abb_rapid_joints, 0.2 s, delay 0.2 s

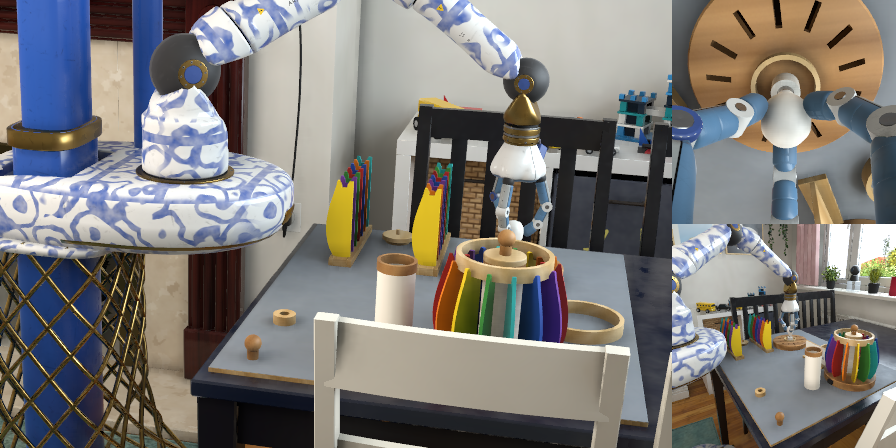R joints -32 54 -28 81 29 52 47, 592 145 97, 0 1 -100, 64 -77 -1, 29, tips 0 -21 146, 20 11 146, -20 12 145. Torso joints 525. Base. Camera 632 -1667 640, -18 94 -29, 98 20 4
MoveAbsJ [-32.3,54.2,-27.9,80.6,29.4,52.3,46.6], vmax, fine, tool0;
g_MoveTo 28.8;
Set_thumb [0.0,-20.8,146.0];
Set_index [20.4,11.5,145.5];
Set_middle [-19.6,12.0,145.4];
Set_torso [524.6];
Set_base [0.0,0.0,0.0];

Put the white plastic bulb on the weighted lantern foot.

MoveAbsJ [-38.3,58.4,-39.1,80.0,41.1,56.3,90.4], vmax, fine, tool0;
g_MoveTo 14.3;
Set_thumb [0.0,-8.3,140.9];
Set_index [5.2,3.6,138.4];
Set_middle [-4.4,3.2,138.7];
